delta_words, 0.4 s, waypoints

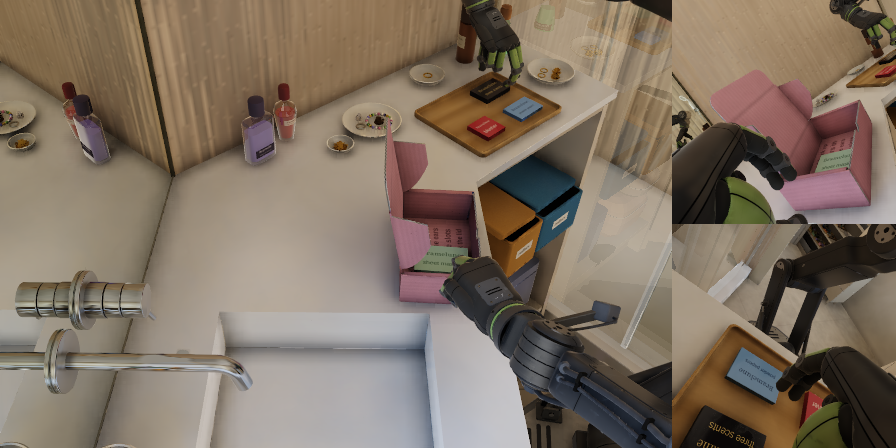R 339 789 1320, -1 100 -1, 61 0 -79, 61, tips 15 9 125, 24 85 125, 6 85 125, -10 40 66, -22 39 60. L 191 753 660, -9 86 51, 36 50 -79, 29, tips 15 -25 124, 23 -69 125, 6 -69 125, -10 -40 66, -22 -39 60. Base. Camera 1715, 0 68 73, 100 0 0

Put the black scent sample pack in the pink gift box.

R right 8 down 7 away 36 ccw 4 close 1t500499500i500500500m499501500r500500500l500500500 L right 0 tipaway 0t500500500i500500500m500500500r499500500l500500500 B500500500
